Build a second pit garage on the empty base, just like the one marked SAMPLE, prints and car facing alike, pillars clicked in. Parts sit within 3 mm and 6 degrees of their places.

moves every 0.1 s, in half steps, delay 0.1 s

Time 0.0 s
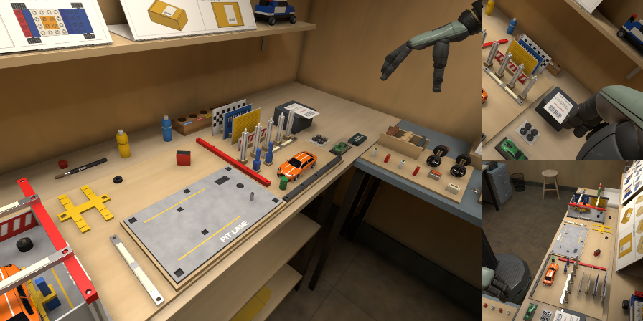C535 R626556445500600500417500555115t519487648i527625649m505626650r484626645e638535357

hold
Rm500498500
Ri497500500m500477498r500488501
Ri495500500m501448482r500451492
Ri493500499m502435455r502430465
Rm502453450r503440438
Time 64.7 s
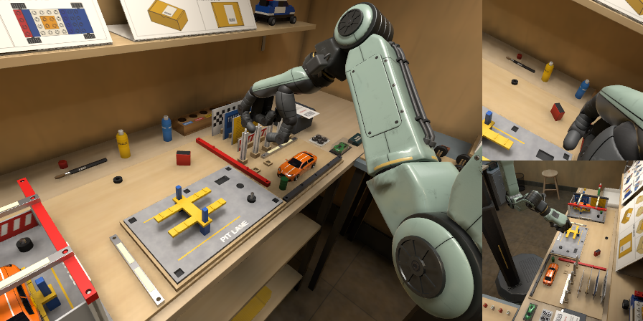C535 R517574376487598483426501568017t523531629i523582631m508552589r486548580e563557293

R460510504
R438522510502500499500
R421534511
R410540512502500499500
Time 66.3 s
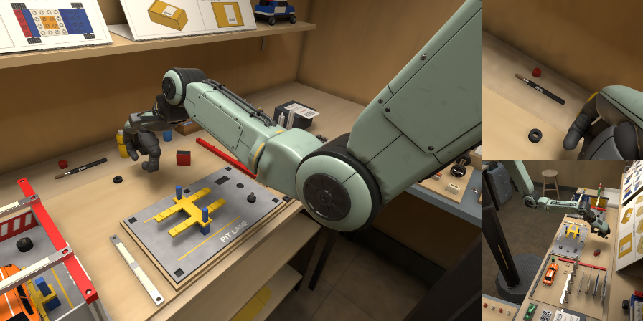C535 R444607386490599488426501567017t523531629i523582631m508552589r486548580e539551315

R421538511
R444534507
R471528505
R490514503
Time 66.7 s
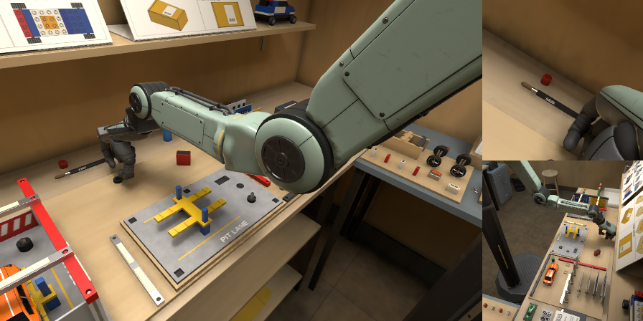C535 R429616388491599489426501567017t523531629i523582631m508552589r486548580e526544322

hold
R502500499
hold
R500502500
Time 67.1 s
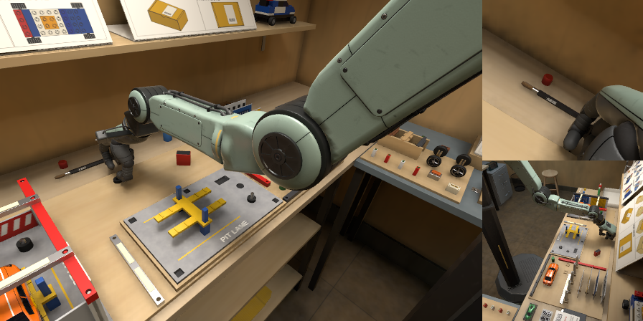C535 R429616388490599489426500567017t523531629i523582631m508552589r486548580e524543323

R501512502502502499500
R501522502t500502500i500498500
R501524502t500505500i501495500
R500522500
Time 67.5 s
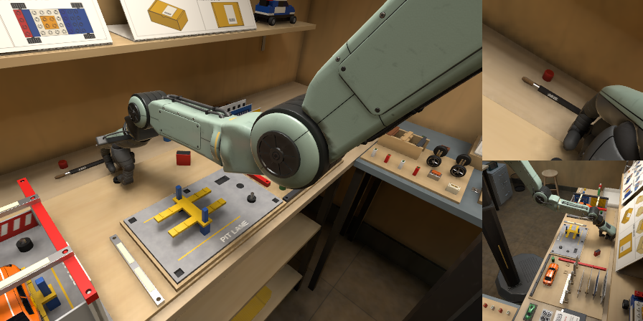C535 R429620388491599490426500568016t523532629i523581631m508552589r486548580e524543323

R502514499i501495500
Ri500495500
Rt500501500i500495500
R500498500t499502500i500495500
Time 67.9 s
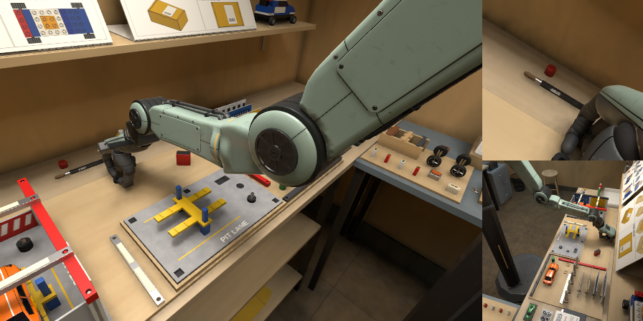C535 R429622388491599490426500568008t523536629i524574631m508552589r486548580e523543324

Rt500503500i501495500
Rt500499499i500499499
Rt500502498i500498498m500500499r500500499
Rt500503498i500497498m500500497r500500496
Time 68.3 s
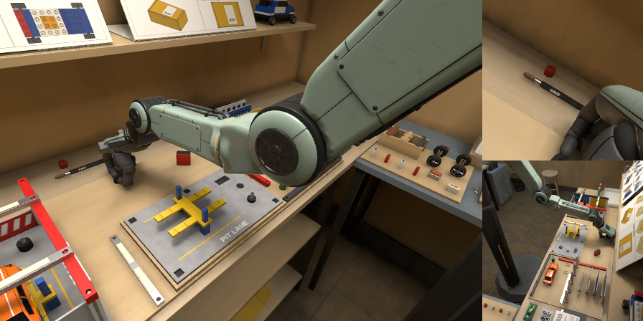C535 R429622388491599490427500568007t522536629i524572631m508552589r486548580e523543324

Rm500500496
Ri501496499m500500496r500500496
R500492500t501504499m500500496r500500497
R500486500t501505499i501495498m500500496r500501497
